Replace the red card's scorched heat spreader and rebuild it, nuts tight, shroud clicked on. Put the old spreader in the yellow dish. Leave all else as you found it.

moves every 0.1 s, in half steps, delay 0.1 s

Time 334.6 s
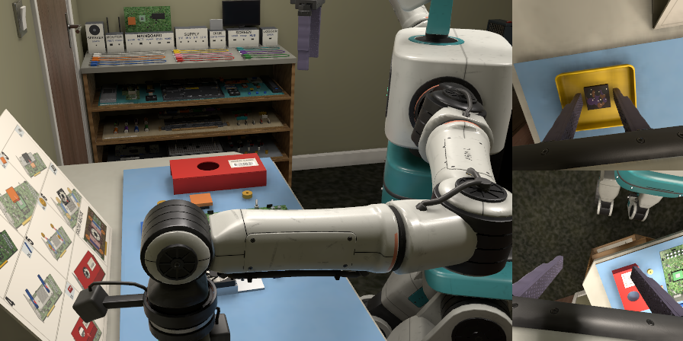C524 R531569558500600500474500403128e581515612 L483630352500600500478500598062e556568368

hold
L500494500
L500482500
L500466500
L500448500
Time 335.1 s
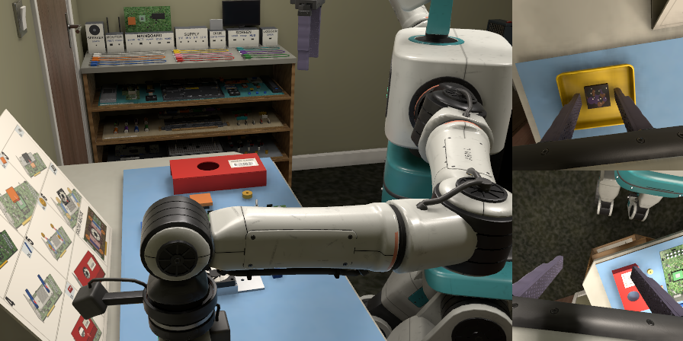C524 R531569558500600500474500403128e581515612 L483627352500600500478500598062e556568369

L501448508500502500500
L498462524499506498500
L496478546499514498500
L493492571500524500500
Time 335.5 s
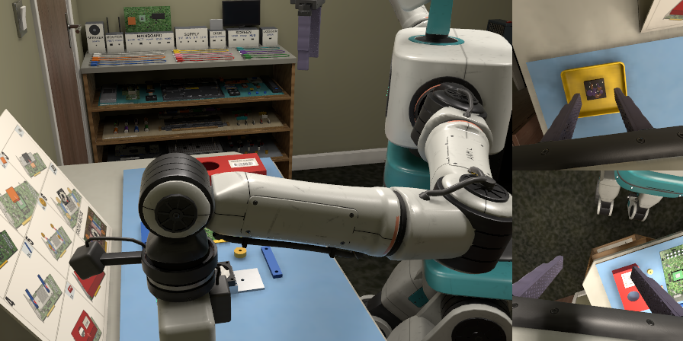C524 R531569558500600500474500403128e581515612 L483618355500600500481500598062e555567369

L494500590500528500500
L494500601500530500500
L493500605502532499500
L491500606502534499500
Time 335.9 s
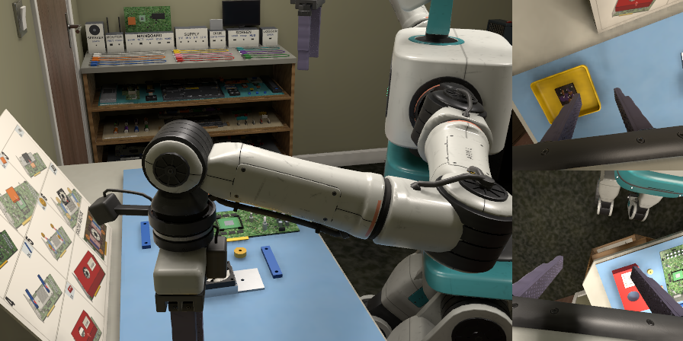C524 R531569558500600500474500403128e581515612 L481617376500600499503501600062e554567369

L491500606502534499500
L491500606502532499500
L493500605502532499500
L493500605502532499500e457486521
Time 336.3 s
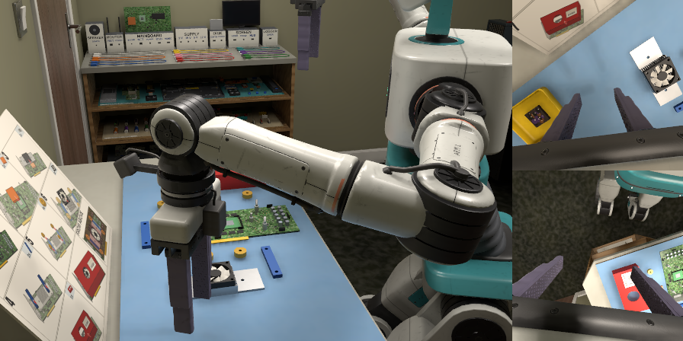C524 R531569558500600500474500403128e581515612 L479617399500600499528501596062e546565372

L491500606502532499500e452484525
L491500606502534499500e447482529
L493500605502534499500
L493500605502532499500
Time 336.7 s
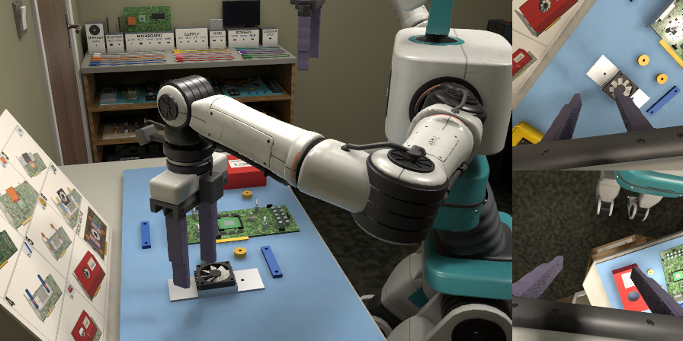C524 R531569558500600500474500403128e581515612 L477617423500600499552500585062e534561378

L493500605502532499500
L491500606501532502500
L491500606501532502500e442480556
L492500604502534499500
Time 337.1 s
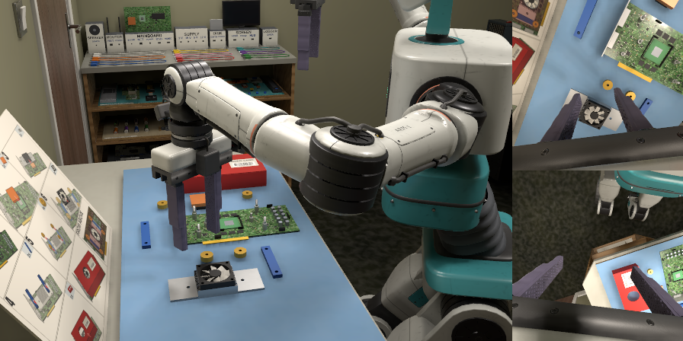C524 R531569558500600500474500403128e581515612 L475617446500600499571501570062e520558390

L490500604502534499500
L491500606502532499500
L491500606503532501500
L493500605501532502500
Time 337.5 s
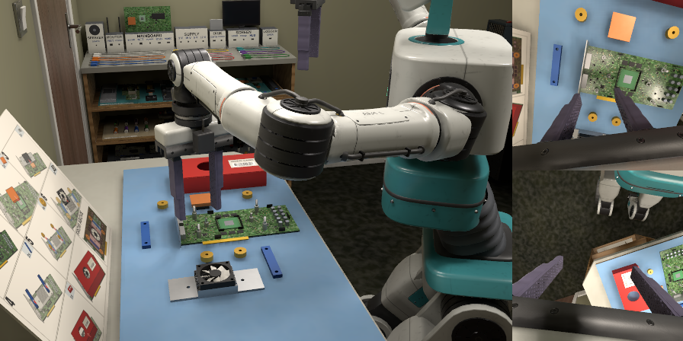C524 R531569558500600500474500403128e581515612 L473617469501600500587500550062e508556406

L494500601501532502500
L493500595502530499500
L493506578502524499500
L495516555501518502500
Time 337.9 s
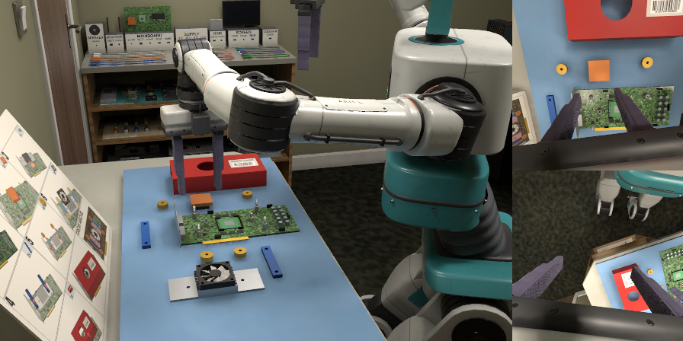C524 R531569558500600500474500403128e581515612 L472617491501600500596499528062e501556424

L497518531501510502500
L498510511
hold
hold
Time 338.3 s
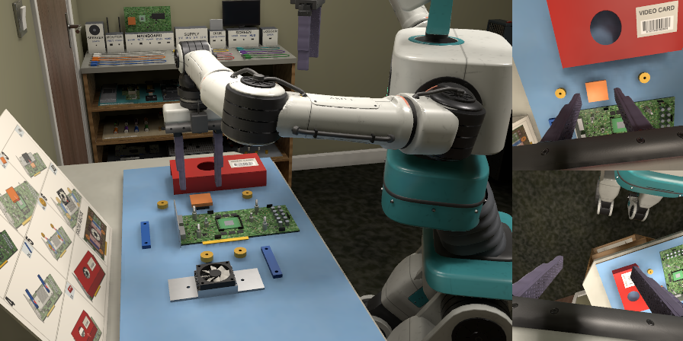C524 R531569558500600500474500403128e581515612 L471620497500600499598500522062e500557428

hold
hold
L499518498
L499536496
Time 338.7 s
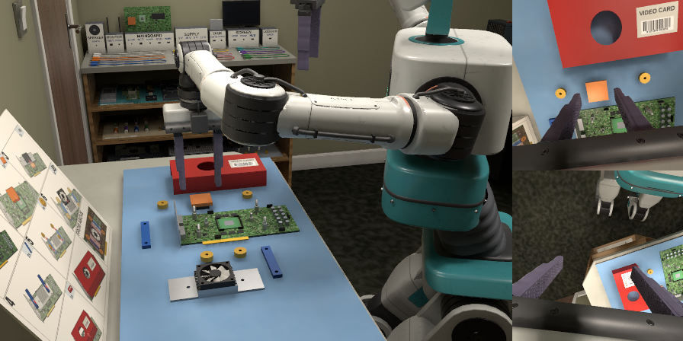C524 R531569558500600500474500403128e581515612 L471621497500600500598500522062e500557428

L501538497e500508496
L500530500e500506496
L500520500
L500514500500500500469
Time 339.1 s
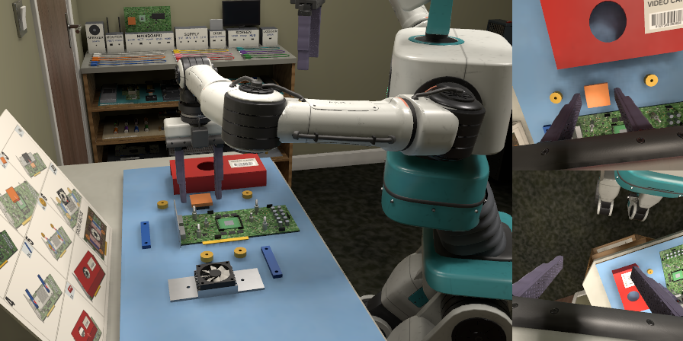C524 R531569558500600500474500403128e581515612 L471628497500600500598500522062e499559427

hold
hold
hold
hold
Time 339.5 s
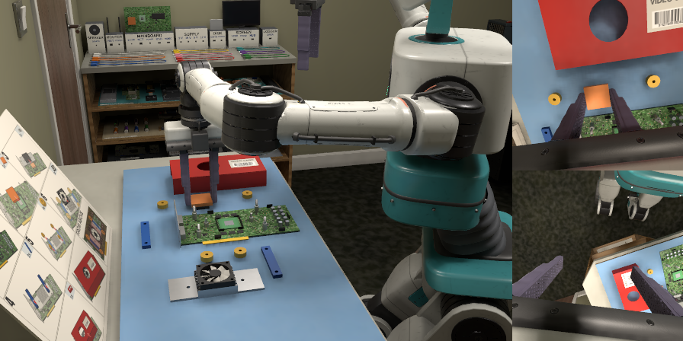C524 R531569558500600500474500403128e581515612 L471629496500600500598500522043e499560427

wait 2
L500488500
L500476500
L500458500
L500446500500498500500
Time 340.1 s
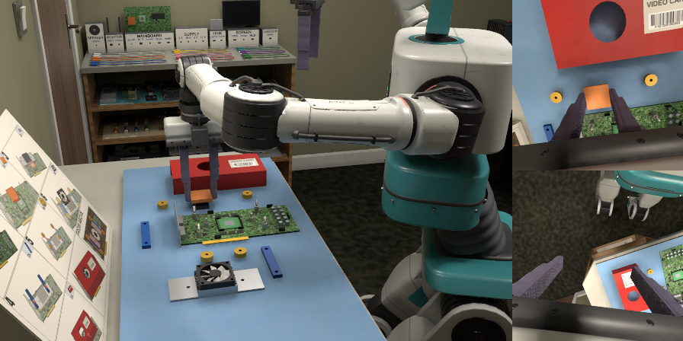C524 R531569558500600500474500403128e581515612 L471624496500600500598500522043e500558427

L504454494500486500500
L511470485500470500500
L518484474500448500500
L524494467500430500500
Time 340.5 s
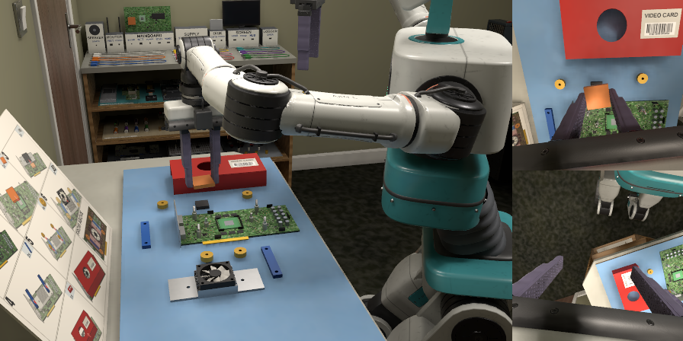C524 R531569558500600500474500403128e581515612 L473617493500600500590500544043e501554424

L530500461500416500500
L533500457499410498500
L532498456499408498500e521488454
L530498456500406500500
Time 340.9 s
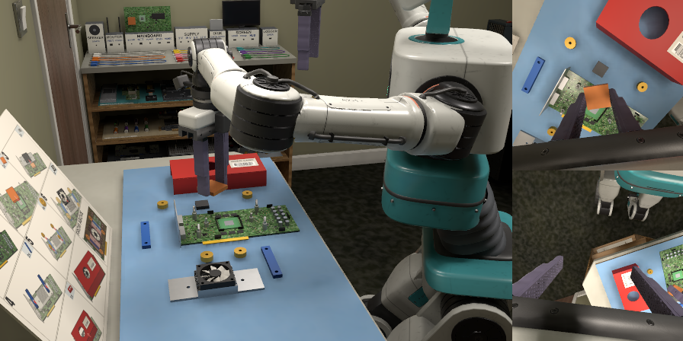C524 R531569558500600500474500403128e581515612 L480617484500600500543500590043e505553413

L530500461500412500500
L529502463499422498500
L522510472499440498500
L514518482499460498500
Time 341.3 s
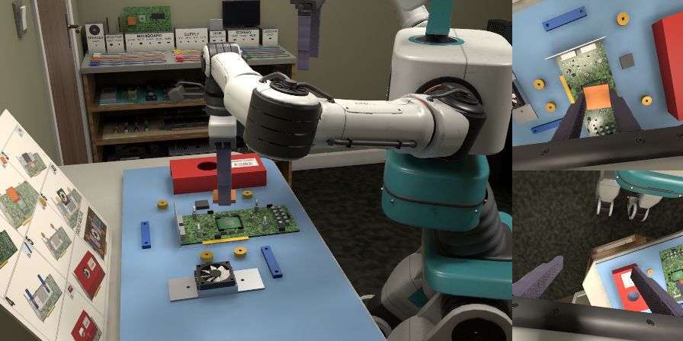C524 R531569558500600500474500403128e581515612 L486618476500600500486500599043e509553405

L507514491499480498500
hold
hold
L500512500500500500500
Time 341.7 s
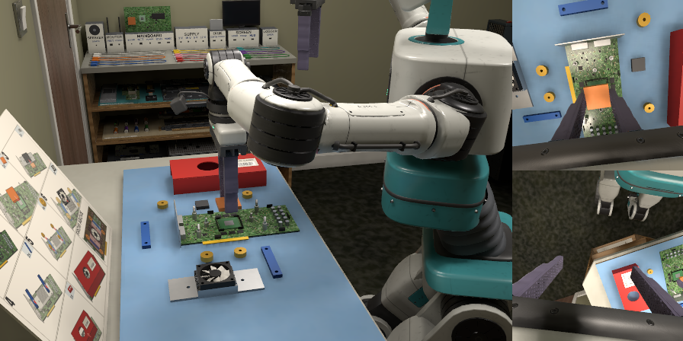C524 R531569558500600500474500403128e581515612 L487620475500600500477500597043e510554404

L500524500500498500500
L500530500
L500528500
L500524500
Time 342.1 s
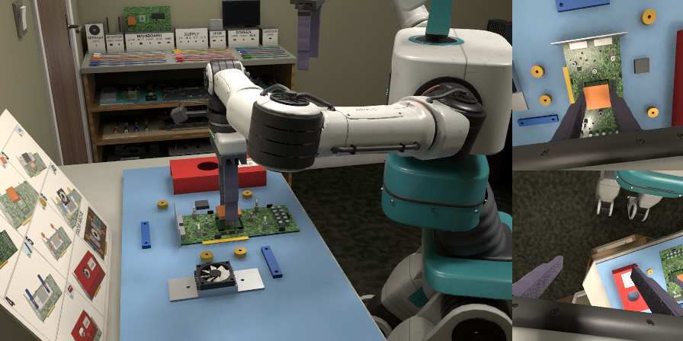C524 R531569558500600500474500403128e581515612 L487626475501600500476500597043e509556404

L500520500501500502500
L500516500
L500510500
L500504500
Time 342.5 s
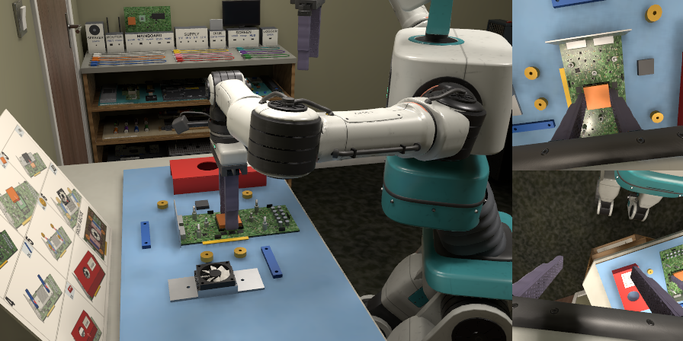C524 R531569558500600500474500403128e581515612 L487629475500600500476500597043e509558404

L500502500
hold
hold
L500502500500500500519
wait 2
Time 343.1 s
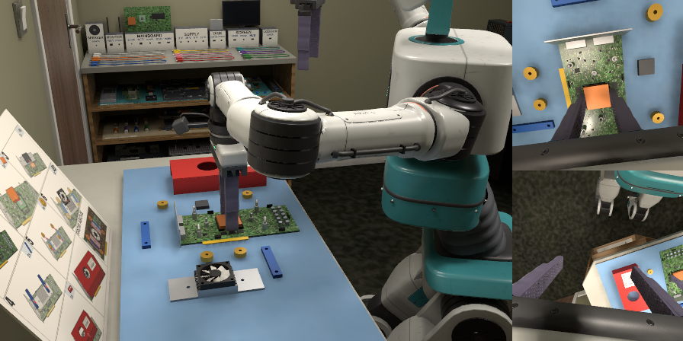C524 R531569558500600500474500403128e581515612 L487630475500600500476500597043e509558404

hold
hold
hold
L500492500
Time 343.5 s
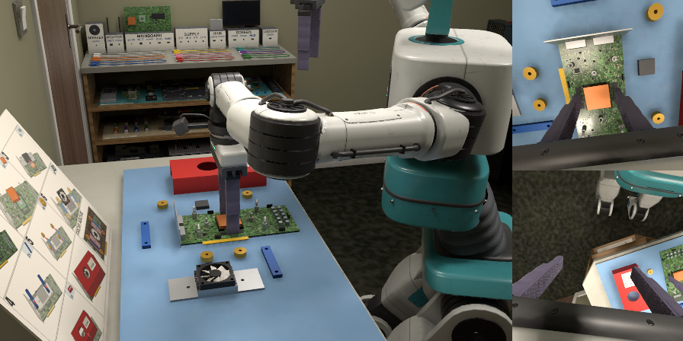C524 R531569558500600500474500403128e581515612 L487630475500600500476500597062e509558404

L500482500e503482501
L500466500e503480501
L500450500e503480501
L499450492500500500513
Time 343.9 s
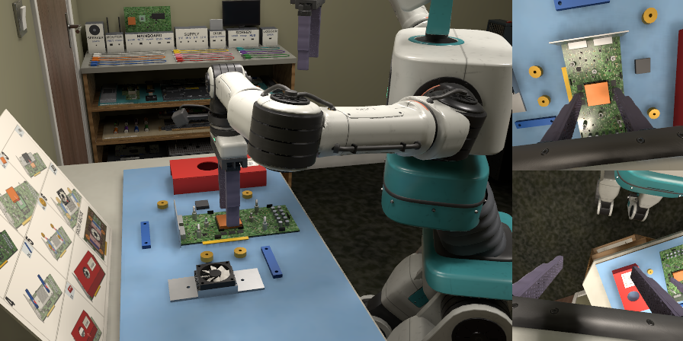C524 R531569558500600500474500403128e581515612 L487623475500600500476500597062e510554404

L498464477
L496478456
L497490435
L496498416
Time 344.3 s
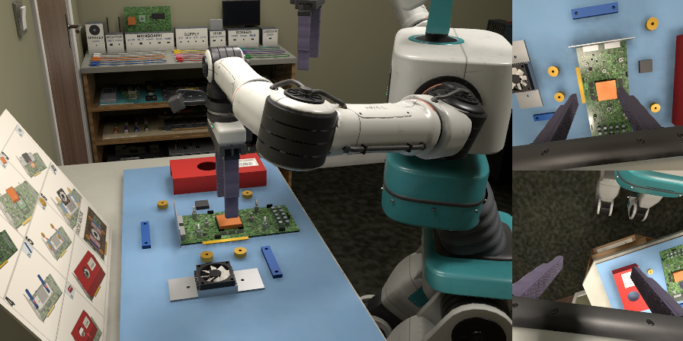C524 R531569558500600500474500403128e581515612 L487617466500600500476500597075e515554396

L492502407
L493502402
L494500400497502499500
L493500404
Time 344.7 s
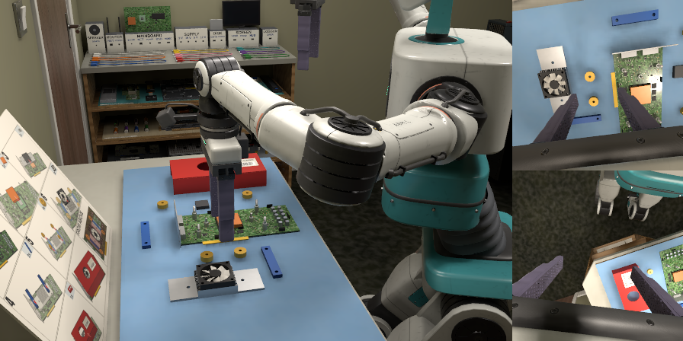C524 R531569558500600500474500403128e581515612 L485617445500600500477500597075e527558383

L494500412
L496506427
L495516448
L497518469
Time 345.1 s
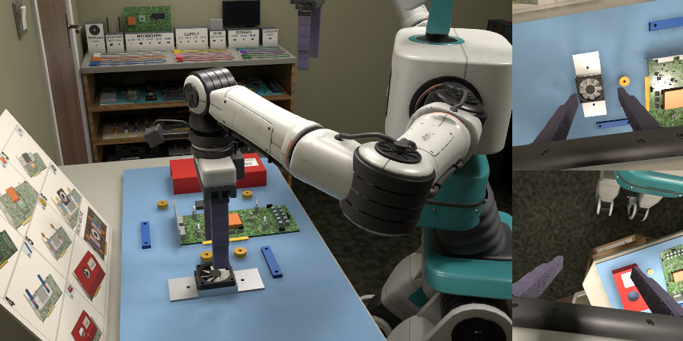C524 R531569558500600500474500403128e581515612 L484619429500600500477500597075e537562376

hold
hold
hold
hold
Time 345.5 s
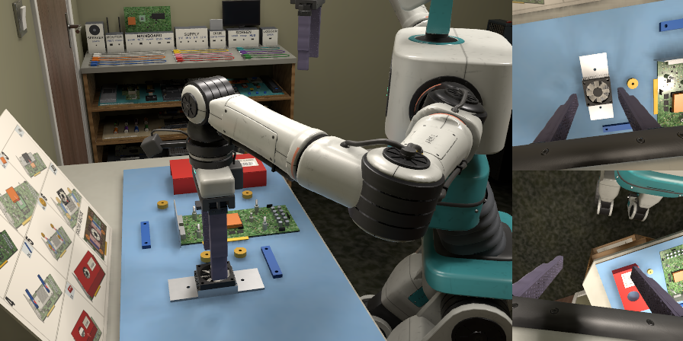C524 R531569558500600500474500403128e581515612 L484620427500600500477500597075e538562376

L500524500
L500546500500502500500
L500546500
L498534501
